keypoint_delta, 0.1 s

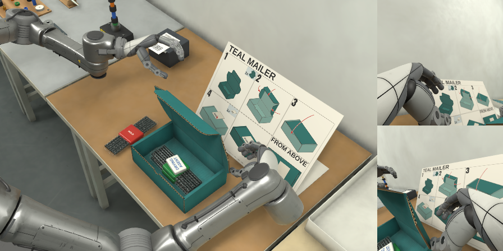R 131 904 698, -57 65 50, 51 -19 84, 48, tips 14 20 133, 24 84 135, 7 84 136, -11 84 131. L -53 798 970, 74 50 -46, -68 54 -50, 53, tips 13 -16 134, 25 -85 136, 7 -85 136, -11 -86 131. Base. Camera 1047, 0 74 67, 100 0 0

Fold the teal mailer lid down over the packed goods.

R480498505493501476486501491t500497500r500500500 L528545520474492473491507480t500500500i499499499m500501500r500500500 B500500500
